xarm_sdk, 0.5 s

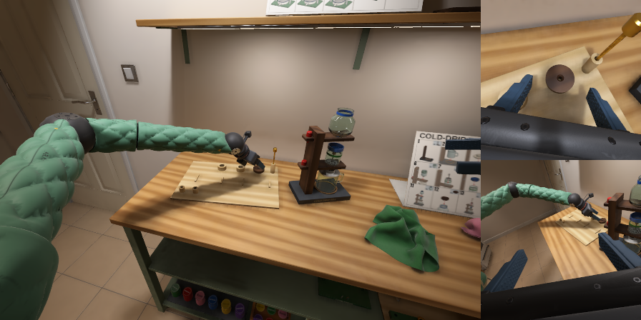R 599 -246 401, 24 93 -28, 96 -26 -7, 110. L 960 238 72, 61 -28 -74, -41 -91 0, 84. Camera 146 29 595, 81 28 -52, 32 -95 0
right.set_servo_cartesian([598.9, -246.5, 400.6, -166.8, -73.1, 62.1])
right.set_gripper_position(850)
left.set_servo_cartesian([959.8, 238.3, 72.2, 179.8, -42.2, -24.2])
left.set_gripper_position(646)

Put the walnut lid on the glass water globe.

right.set_servo_cartesian([600.2, -246.7, 399.8, -166.9, -73.1, 62.1])
left.set_servo_cartesian([988.8, 225.5, 34.1, 179.9, -42.1, -24.2])
